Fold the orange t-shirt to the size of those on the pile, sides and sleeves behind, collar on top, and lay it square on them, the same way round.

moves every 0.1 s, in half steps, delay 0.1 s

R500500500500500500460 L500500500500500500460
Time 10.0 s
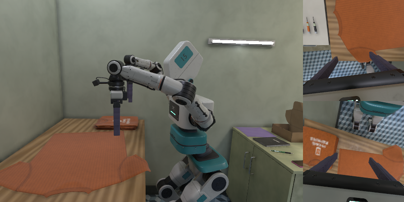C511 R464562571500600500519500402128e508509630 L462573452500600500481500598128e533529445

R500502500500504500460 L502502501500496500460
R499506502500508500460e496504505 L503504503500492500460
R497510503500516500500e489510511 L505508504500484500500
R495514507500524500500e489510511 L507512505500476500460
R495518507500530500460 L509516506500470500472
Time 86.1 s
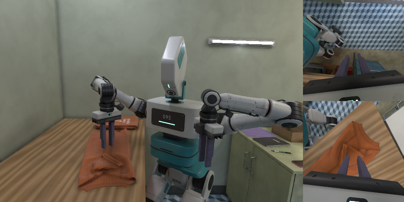C511 R448598465500600500430500428029e423532533 L553597427500600500528500404034e629543424

B500500441
B500500436
B500500432
R499500502 B500500429
B500500426
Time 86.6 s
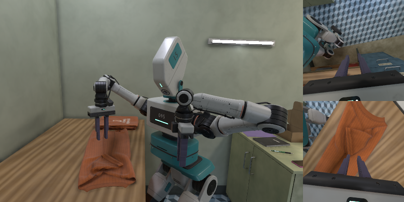C511 R436598489500600500415500447029e428532561 L529597427500600500504500400034e602543406

B500500422
B500500420
B500500419
B500500417
B500500416
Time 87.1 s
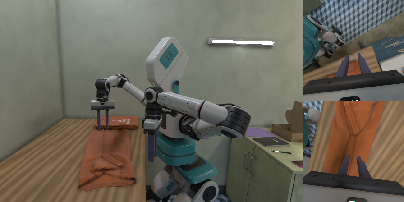C511 R430598523500600500403500475029e444532594 L500597436500600500473500404034e564543394

L499500502 B500500417
B500500417
B500500418
B500500419
B500500421
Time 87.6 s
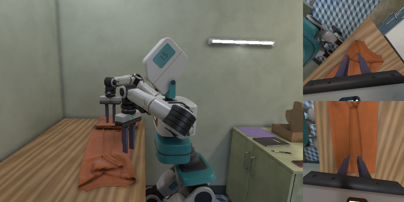C511 R435598559500600500400500507029e470532622 L473597454500600500444500417034e521543394

B500500423
B500500426
B500500429
B500500433
B500500437
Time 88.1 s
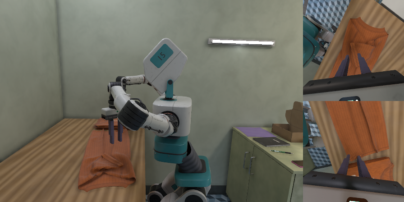C511 R449598588500600500406500535029e501532638 L456597477500600500423500436034e484543406

B500500442
B500500447
L501500498 B500500452
B500500457
R498500499 B500500463
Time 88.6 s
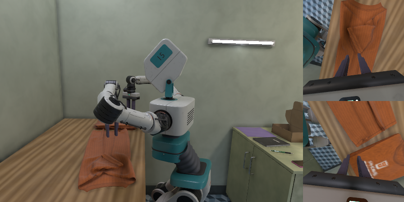C511 R463598605500600500415500552029e527532645 L448597495500600500412500452034e460543422

B500500469
B500500475
B500500482
R499500497 L499500497 B500500489
B500500495
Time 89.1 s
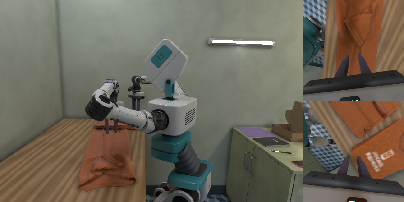C511 R472598614500600500421500562029e540532646 L446597506500600500407500463034e449543431

hold
hold
R498500499500502500514 L493500508500506500510
R495502496499504502500 L483500515499510502500
R490504492499508504500 L473500526499518502500
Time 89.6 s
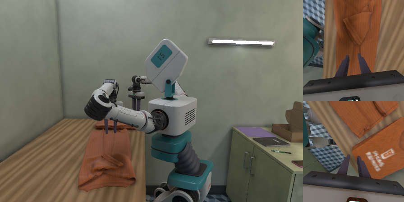C511 R472598613500600500422500563029e540532645 L444597507500600500406500466037e448543432

R488504491499510504500 L463502533499524502500
R487504489499512504500 L457502539499528502500
R484504487499512504500 L455502544499530504500
R484506487498512506500 L453502548499532504500e480478550
R485508488498514506500 L453504548499534504500e483480549
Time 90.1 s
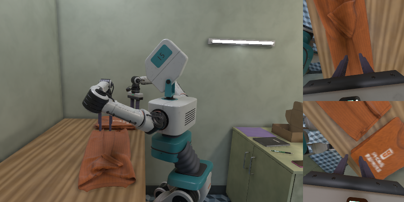C511 R468599610496600499429498570043e539532645 L433598517498600498401498490044e443539442

R485508488498514506500 L456504547499532504500
R484508487498514506500 L458506548499532504500
R485508488498514506500 L459506548499532504500
R485510488498514506500 L461506549500532504500
R485510488498514506500 L466506549500534504500
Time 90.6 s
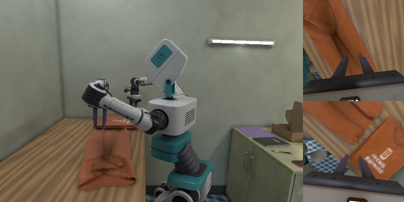C511 R465602607491600498438496579043e537532644 L423599529495600497402496518044e437536457

R485510488499512504500 L466506549499534504500
R487510489499512504500 L468506550499532504500
R487510489498514506500 L471506551499532504500e492498548
R487510489496514505500 L473508552499532502500e493498551
R487510489496512505500 L475510552497530501500
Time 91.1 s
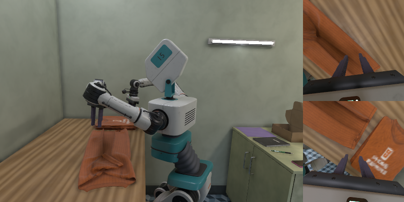C511 R461605604486599498450495587043e535531643 L413601544492600498414494551044e434536471

R487514489497512503500 L476514551497530503500
R487514489497512503500 L476514551497532503500
R487514490497512503500 L475516552497532501500
R487516489497512503500 L477520553497532501500
R489518489497512503500 L478522551497532503500
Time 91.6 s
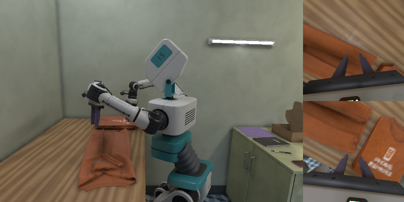C511 R457609601483599496461497592043e532532642 L406605559491600497433496574044e432539487

R489516489496512505500 L478522551497530503500
R489518489498512506500e494496493 L479524554497530501500
R489520489499512504500e493494491 L481526555499532502500
R489518489497512503500 L481528553499532504500
R488518491497512503500 L483528554497530503500
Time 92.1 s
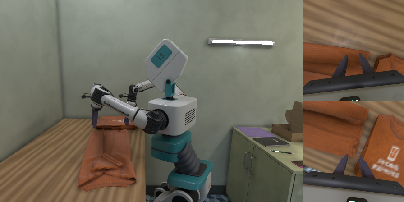C511 R454614598479598496472498596043e530532640 L401612573489599497459498591044e432545503

R490518492497512503500 L487526551497528503500
R490516492497510503500 L489524543499526504500
R494514493499508504500 L492518531499520502500
R497510497499504502500 L496512522500512500500
R498504499500502500500 L497504512499506502500
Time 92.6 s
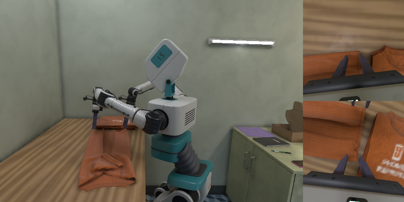C511 R452618596476597496482500598043e528532639 L398618585487599497481500598044e436552517

L499502504
hold
hold
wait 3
L497498501
hold
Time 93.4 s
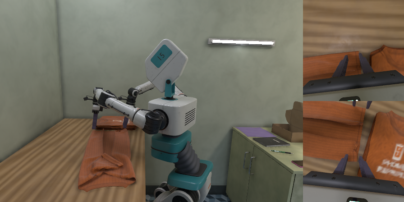C511 R451618596476597496482500598043e527532639 L397618586486599497482500598044e436553518

hold
hold
R501506498 L500508500
R500514496 L500514500
R500520494 L499520497501500498500
R500524494 L499524497
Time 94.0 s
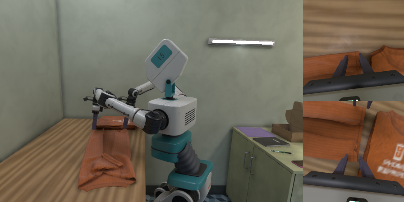C511 R451620595476597496482500598043e527533639 L397620586486599497482500598044e436554519

R498524493499500497500 L499526497
R498524493 L499526497
R500520494 L501522498
R500516496 L501516498
L500508500
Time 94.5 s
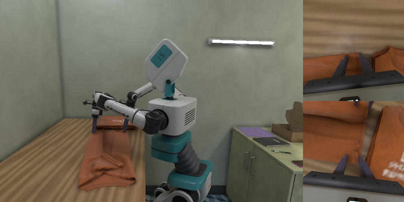C511 R451626593478597495482501598043e523535638 L397626585487599498482500598044e435556517

L500504500
R500500500
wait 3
L500502500
hold
hold
R500502500 L500504500
R500504500
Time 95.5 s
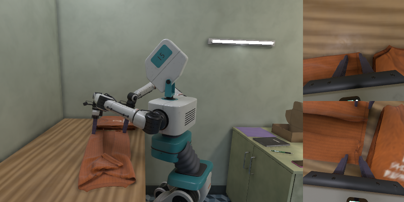C511 R451627593478597496482500598043e523536638 L397627585487599498482500598044e435557517

R500506500 L500504500
R498504499 L498506499
R498504499
hold
R497506501 L500506500
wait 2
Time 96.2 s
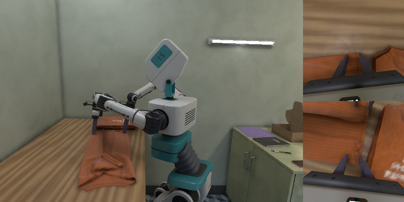C511 R451628593478597496482500598043e523536638 L397628585486599498482500598044e435557517

hold
R501506498500500500490 L499508497500500500490
R500506494500500500490 L500508494500500500490
R502506490500500500490 L500506489498500499490
L499506491498500499497
R501506496498500499497
hold
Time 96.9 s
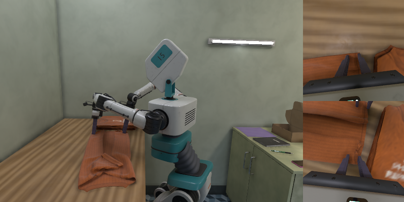C511 R451628592477597496482500598034e522535638 L397628584486599498482500598035e434557516

hold
R501506498501500498508 L499506497500500500497
hold
hold
R501506498498500499488 L498506499498500499490
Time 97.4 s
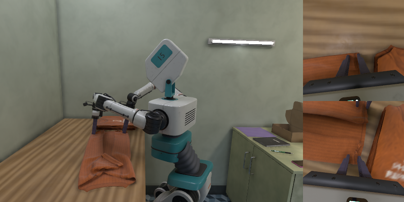C511 R451628592477597496482500598031e522535637 L397628584486599498482499598030e434557515

R500506494 L500506496
R502506490 L502508490
R503508488 L500508489
hold
hold
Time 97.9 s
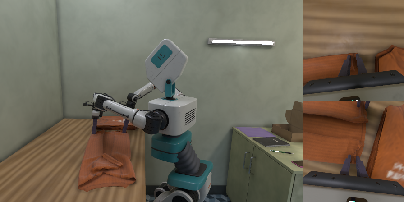C511 R451628590477597496483500598020e521535637 L398628583486599498482499598021e433556514

hold
R501506498
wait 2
R501508496500500500490 L500508496498500499490
R501508492500500500490 L499508491498500499490
R503508488499498497490 L501508487500500500490
L500508489
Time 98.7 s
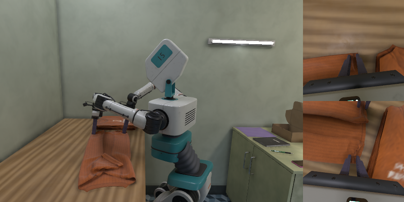C511 R451628589477597496483500598020e521535636 L398628582486599498482499598021e433556513

R501510496498500499491 L498508493498500499492
R501510498500500500494 L499508497498500499494
R501508498500500500494 L499510497498500499494
R501510498499500497494 L499510497498500499494
hold
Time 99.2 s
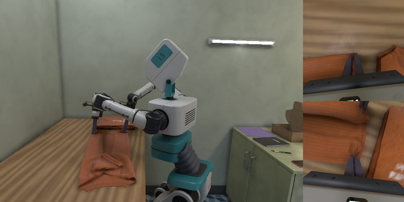C511 R452628589477597496482500598004e521535636 L398628581486599498482499598008e432556511

hold
R501508498500500500500
hold
R500510500
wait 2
R500506500 L499506497
R501502498 L499502497
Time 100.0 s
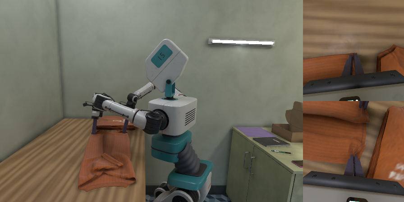C511 R452628589477597496482500598004e521535636 L398628581486599498482499598008e432556512

R501498498 L499498497
R501492498498500499500 L499492497
R501486496 L499486497
R501480496498500499500 L500480496
R501476492 L501476492
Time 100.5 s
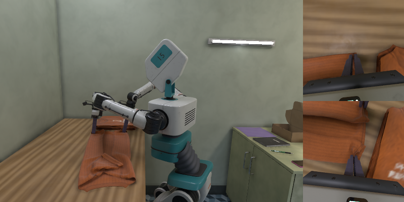C511 R452626588478597495482501598004e521535636 L398625580486599498482500598008e432555511

R502472490498500499500 L502472490
R503470488 L501468487
R503468488498500499500 L501468486
R502468484 L502468484499500497500
R502466484496500499500 L503466482
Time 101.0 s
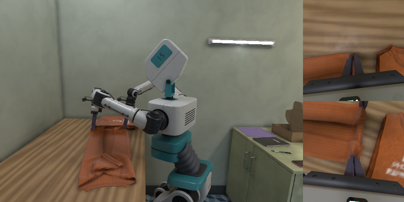C511 R452617585478597493482503598004e523532636 L398617577486599498482500598008e432550508

R505464483495500496500 L503464482
R505462481495500496500 L504462480
R503460475494500498500 L505462476
R505458472493500497500 L505458472
R506456468493500497500 L507456466
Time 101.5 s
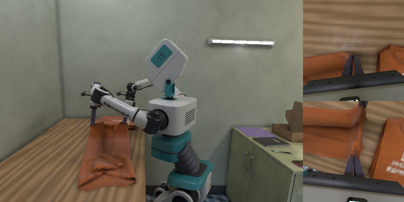C511 R453607579481597489482508598004e524529634 L399607571487599497482500598008e432545502

R506456464493500497500e498482482 L506454462
R508456458493500495500 L506454462
R508456458493500495500 L507456460
R508460458493500497500 L508460458
R509462456493498497500 L509462456
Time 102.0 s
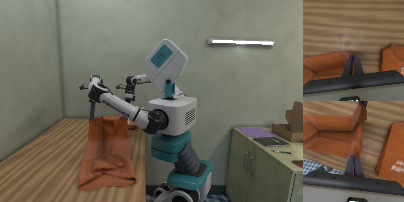C511 R455595570484597483483514598004e523525630 L401595562487599498482500598008e432539492

R508464454491498496500 L508464454
R508466454489500496500 L508464454e508480458
R508466452489500496500 L509466450
R510466448489500496500 L510466448
R509468443491498494500 L509468445
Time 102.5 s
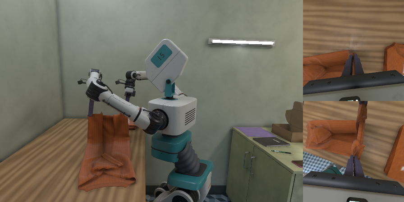C511 R457585557487596474483523596004e521523625 L403585549487599498482500598008e434535480

R509470443491498494500 L509470443
R512474442489500496500 L510474442
R513476441489500496500 L513476441
R511482440489500496500 L513482441
R511488440489498496500 L511486440e518494449
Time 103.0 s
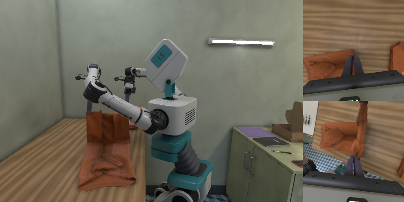C511 R461577540492593465483533593004e517521619 L406577531487599498483500598008e436534466

R511490440489498496500 L511490440e525488448
R511492440491500496500 L511490440e522498449
R511494440491500496500 L512492438e520506450
R512494438491498496500 L512494438e522504449
R512494438491498496500 L511494440e522506450
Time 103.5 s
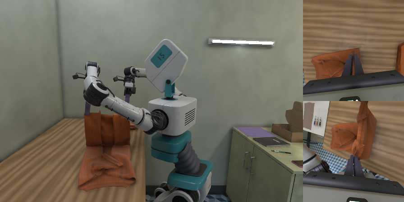C511 R463575523496590457484542589004e513521612 L409574514487599498482500598008e441534451

R511494440491498494500 L511496440e518516453
R510496446491498494500 L509498443
R508498452493500497500 L508498452
R508498458493500497500 L507498460
R508498464494500498500 L507498466
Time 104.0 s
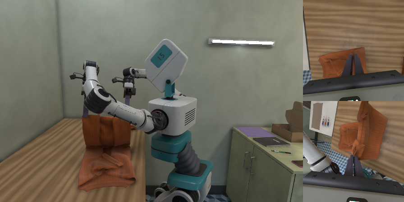C511 R466573508500587450485549586004e508522604 L412573499487599498482500598008e446538439

R504500474496500499500 L506498474
R503500482496500500500 L504500480
R502500490 L502500490
L501500498
L500500500
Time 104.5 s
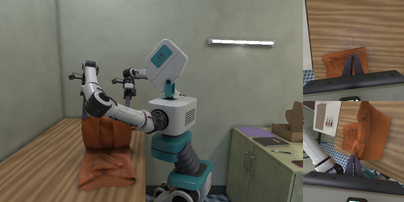C511 R467573502501585448485552584004e507523601 L413573494487599497482500598008e447541434

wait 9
R499500502 L499500502
L499500504 B500500502
R501500503 B500500504
L499500502499502502500 B500500505
R499500502500502500500 L500498506 B500500506
